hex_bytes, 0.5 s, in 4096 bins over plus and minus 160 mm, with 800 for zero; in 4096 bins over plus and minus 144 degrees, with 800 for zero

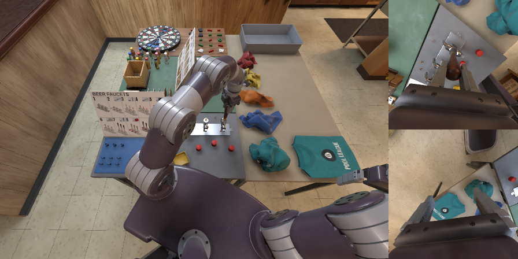R 552 561 95, 0 100 0, -91 0 42, 94. L 179 683 523, 1 100 1, 37 0 -93, 33. Base. Head 25 60. Camera 921, 0 87 50, 100 0 0

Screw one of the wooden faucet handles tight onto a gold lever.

8008008008008008000007FD800800803802A66B4A800800800800800
